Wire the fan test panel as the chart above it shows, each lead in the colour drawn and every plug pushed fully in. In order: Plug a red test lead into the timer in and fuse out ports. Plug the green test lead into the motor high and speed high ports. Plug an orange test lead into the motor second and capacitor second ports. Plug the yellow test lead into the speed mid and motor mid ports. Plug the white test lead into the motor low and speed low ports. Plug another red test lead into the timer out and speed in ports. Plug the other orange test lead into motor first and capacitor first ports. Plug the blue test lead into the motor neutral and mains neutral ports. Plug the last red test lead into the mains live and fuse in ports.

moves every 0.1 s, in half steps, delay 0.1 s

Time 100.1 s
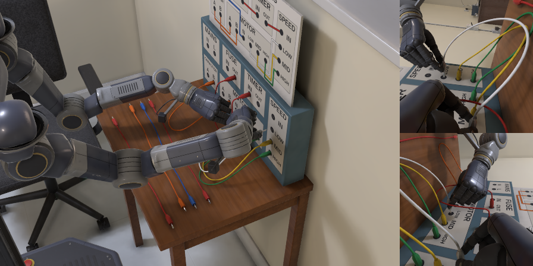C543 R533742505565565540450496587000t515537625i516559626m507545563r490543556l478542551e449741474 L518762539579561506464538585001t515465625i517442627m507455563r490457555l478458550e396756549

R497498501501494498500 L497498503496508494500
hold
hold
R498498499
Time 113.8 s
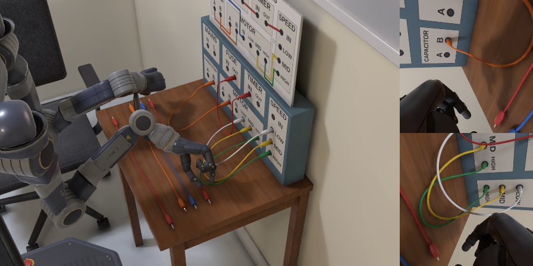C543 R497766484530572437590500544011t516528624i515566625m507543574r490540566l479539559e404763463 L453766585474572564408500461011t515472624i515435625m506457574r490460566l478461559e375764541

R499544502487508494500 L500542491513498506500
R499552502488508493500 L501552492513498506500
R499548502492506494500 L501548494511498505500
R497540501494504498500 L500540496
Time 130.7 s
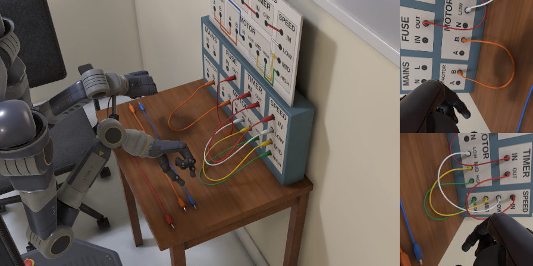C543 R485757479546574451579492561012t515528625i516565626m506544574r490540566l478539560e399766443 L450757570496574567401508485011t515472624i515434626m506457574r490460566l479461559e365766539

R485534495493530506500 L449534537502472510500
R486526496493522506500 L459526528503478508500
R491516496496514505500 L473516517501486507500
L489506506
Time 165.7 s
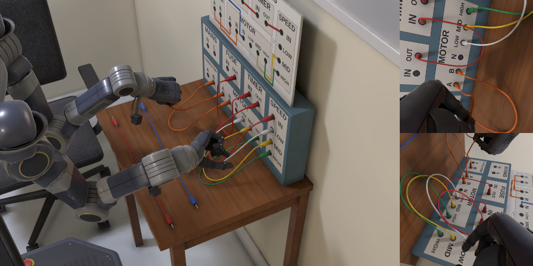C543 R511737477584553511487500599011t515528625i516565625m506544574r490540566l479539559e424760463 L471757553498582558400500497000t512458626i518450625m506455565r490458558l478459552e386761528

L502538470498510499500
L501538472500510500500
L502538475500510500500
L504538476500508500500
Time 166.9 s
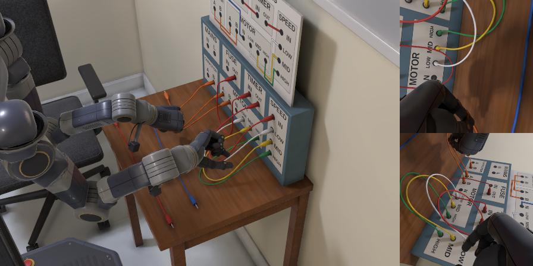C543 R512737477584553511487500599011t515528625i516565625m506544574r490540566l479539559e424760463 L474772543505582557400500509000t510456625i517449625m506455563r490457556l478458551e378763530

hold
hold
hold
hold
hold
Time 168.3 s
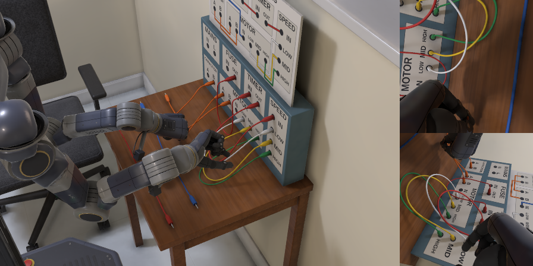C543 R511737477584553511487500599011t515528625i516565625m506544574r490540566l479539559e424760463 L477777539505582557400500508000t511455625i518449626m506455563r490457556l478458551e379763530

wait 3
Lt505489496i501513495m500501501r500501501l501501501
Lt504504500i499498499m500501505r500500503l501502503
Lt505515500i499486500m500501505r500502508l500501505
Lt505516500i498483500m500501508r500501505l500501504
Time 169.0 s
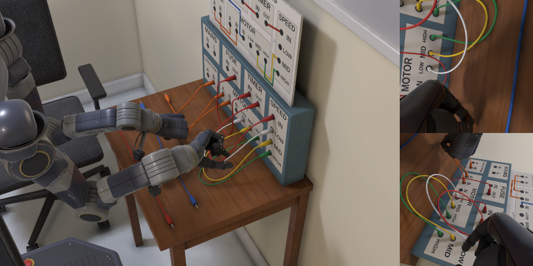C543 R511737477584553511487500599011t515528625i516565625m506544574r490540566l479539559e424760463 L477777539505582557400500509000t511456624i516447626m506456565r490458558l478459552e379763530

Lt501516500i499486499l500500502
Li500492498m500500505r500500502l500500502
Lt500504500
Li501500499r500500502
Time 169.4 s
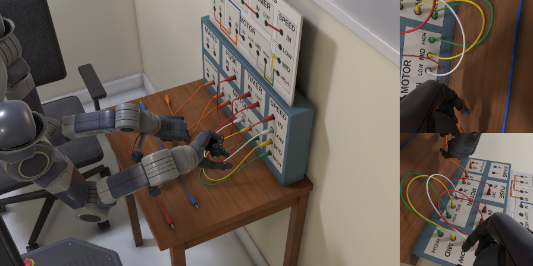C543 R511737477584553511487500599011t515528625i516565625m506544574r490540566l479539559e424760463 L476777538505582557400500509016t515474625i514428625m507457573r490459563l478460557e378763530

Li501502500r500501501l501500501
Li501503501r500501501
Li501503501r500501501
Li501504501l500501501
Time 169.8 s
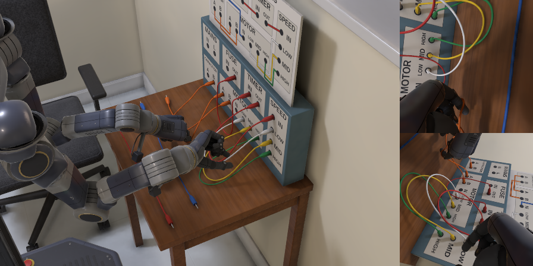C543 R511737477584553511487500599011t515528625i516565625m506544574r490540566l479539559e424760463 L476777538505582557400500510018t515475625i515428625m507456574r490460565l478460558e378763530

Li500504500
L498498499i500504500
L495488502496500500500l501500501
L491476507489498500500i500503500
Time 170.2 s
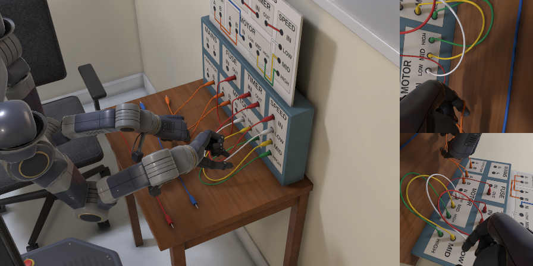C543 R511737477584553511487500599011t515528625i516565625m506544574r490540566l479539559e424760463 L476776538505583556400500510016t515475625i515431625m507456574r490460566l478461559e379763530

L489470510485496500500
L489466510482496501500
L488462517487494501500
L487458525495492502500
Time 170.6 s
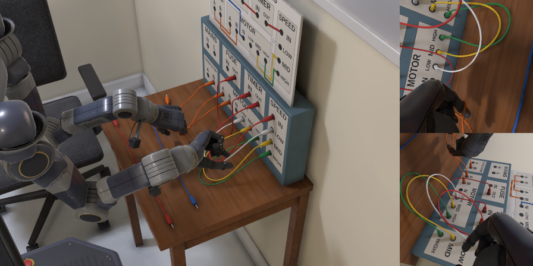C543 R511737477584553511487500599011t515528625i516565625m506544574r490540566l479539559e424760463 L474770539504588547400500507015t515475625i515433625m507456574r490460566l479461560e380763529

L488458528504490502500i500499500
L489460530511488500500i500498500
L491466526513490499500
L492472523513492499500
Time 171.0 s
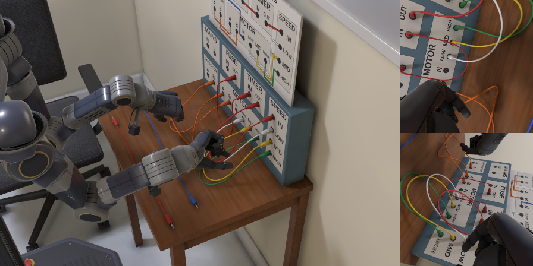C543 R511737477584553511487500599011t515528625i516565625m506544574r490540566l479539559e424760463 L472761545500586550400500499015t515475625i515432625m507456574r490460566l479461560e384761528

L494482515509494500500
L496492505
hold
hold
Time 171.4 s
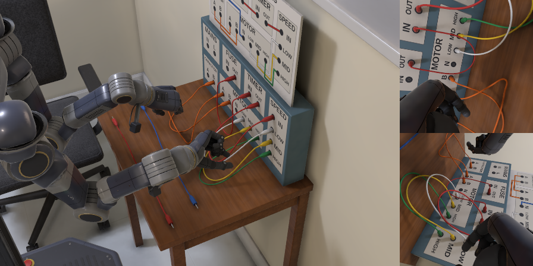C543 R511737477584553511487500599011t515528625i516565625m506544574r490540566l479539559e424760463 L471758548498584555400500496016t515475625i515432625m507456574r490460566l479461560e385761528

L478492490504500502500t500497500i500502500
L457486488508498501500t500496499i500503499l500500499
L447490516511496500500t501491498i501508498m500500498r500500498l500500498
L449500552511496500500t500498500i500501500m499500500r500499500l500501500
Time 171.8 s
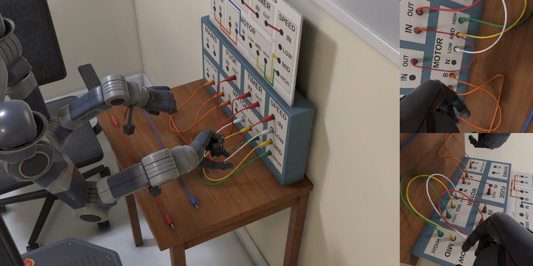C543 R511737477584553511487500599011t515528625i516565625m506544574r490540566l479539559e424760463 L465757547497581558400500495011t515471624i515434625m507456574r490460566l479461559e383761528

L470512579511498500500t500495499i500504499m500500499r500500499l500500499
L495520592511498500500t500492498i501508498m500500497r500500497l500500498
L511524596508498501500t499503501i499498501m500500501r500500501l500500501
L516526594508498501500i499495502
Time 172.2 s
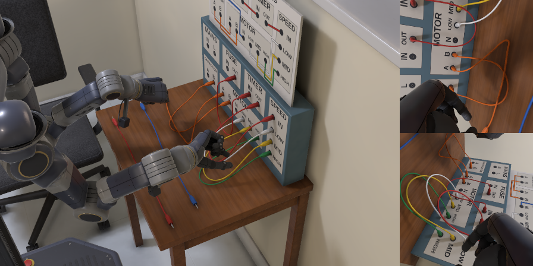C543 R511737477584553511487500599011t515528625i516565625m506544574r490540566l479539559e424760463 L461759565496577564400500493000t516464623i516441623m506456572r490460564l478461558e376764533

L518524590509498500500m500500502r500500502e504500502
L515522585507498499500t500503500m500500501
L511516566507500499500
L506512546
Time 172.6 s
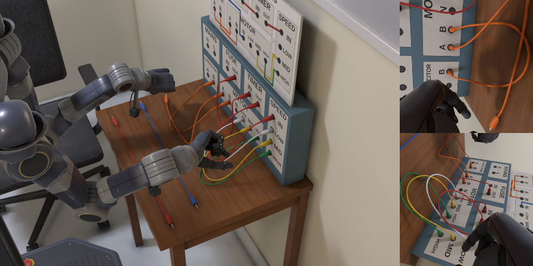C543 R511737477584553511487500599011t515528625i516565625m506544574r490540566l479539559e424760463 L465765586494573568400500492011t515471624i515435626m506456574r490460566l478461560e377764535

L503506523503500499500
hold
hold
hold
L498520499506500501500
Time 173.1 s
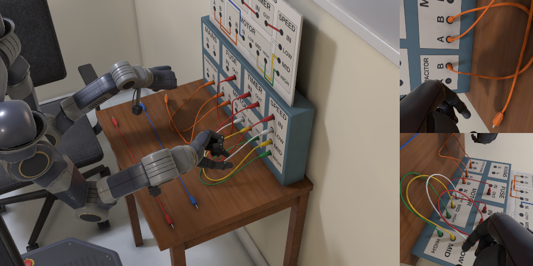C543 R511737477584553511487500599011t515528625i516565625m506544574r490540566l479539559e424760463 L465766589494572569400500492011t515471624i515435626m506456574r490460566l478461560e377764535

L499544497514500502500
L499552497514500502500
L498548499511500500500
L498538499
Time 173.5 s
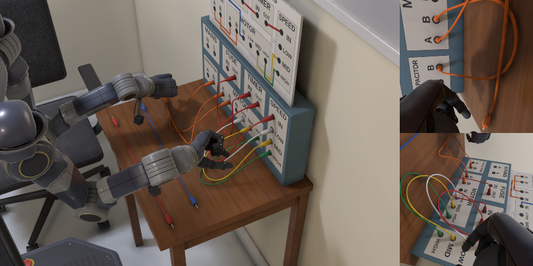C543 R511737477584553511487500599011t515528625i516565625m506544574r490540566l479539559e424760463 L466774589493566575400500491011t515471624i515435626m506456574r490460566l478461560e371765536

L498530499503500499500
L498516499
hold
hold
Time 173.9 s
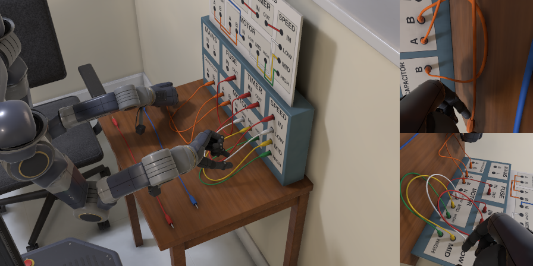C543 R511737477584553511487500599011t515528625i516565625m506544574r490540566l479539559e424760463 L466780589494564577400500491011t514471624i515435625m506456574r490460566l478461560e369765536

Lt501496500i501505500
L497500501t501495500
Li501506500
L497500501t500496500i501507499
Lt500497500i501507499
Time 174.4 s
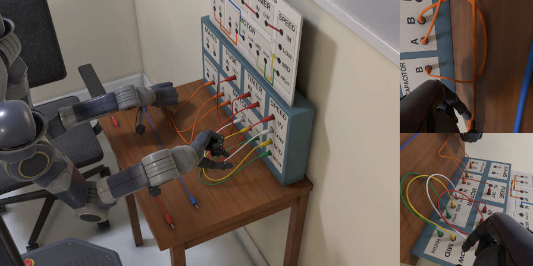C543 R511737477584553511487500599011t515528625i516565625m506544574r490540566l479539559e424760463 L466779589494564577400501491005t515467624i515438626m506456574r490460566l478461560e369765536

Lt500497500i501507499
Lt500499499i500503499
Lt501493498i501508497m500500498r500500499l501499498
Lt501488496i502513495m500500497r500500497
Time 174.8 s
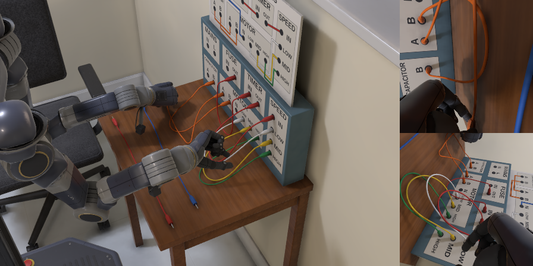C543 R511737477584553511487500599011t515528625i516565625m506544574r490540566l479539559e424760463 L466779589494564576400500491002t515466624i516441626m506456574r490460566l478461560e369765536

Lt501486496i502514495m500500497l501500497
Lm500500497r500500497l501500497
L497498501t502487496m500500497r500500497
L498486499m500500497r500500497l500500498
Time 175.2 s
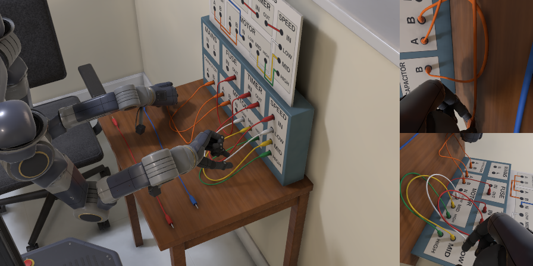C543 R511737477584553511487500599011t515528625i516565625m506544574r490540566l479539559e424760463 L466779589494564576400500491000t515464624i516442625m506456571r490460563l479461557e369765536

L498470499500504500500t501490497i502512496m500500497r500500497l500500498
L498464495500512500500t500494498i501507498m500500497l500500498
L496466489500518500500t501495498i501506498m500500497r500499498l500499498
L496468489500522500500m500500497
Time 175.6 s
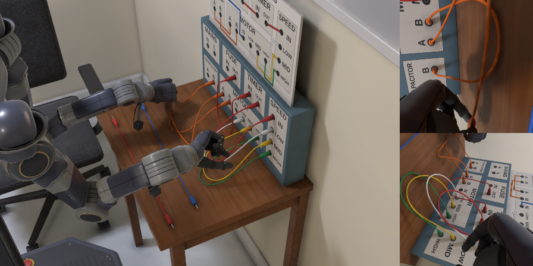C543 R511737477584553511487500599011t515528625i516565625m506544574r490540566l479539559e424760463 L466775588496564577400500495001t515465624i516442625m506456567r490460559l479460554e370765536

L498470490500524500500l500499499
L497474492500520500500r499498499
L496480494500516500500
L497490497
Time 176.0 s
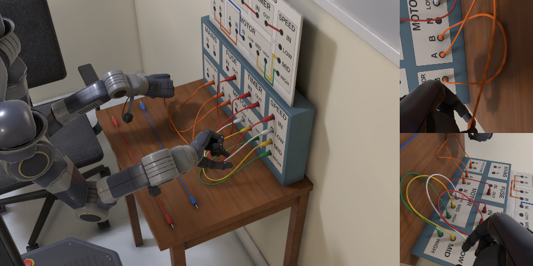C543 R511737477584553511487500599011t515528625i516565625m506544574r490540566l479539559e424760463 L466768586510564576401500513002t515466624i516442625m507456565r490458558l478459552e367766537

hold
hold
R488498517500498500500 L502496501499508497500t500492498i501507498
R477496538500496500500 L505492504497518497500t500491498i501508498m500499499r500500499
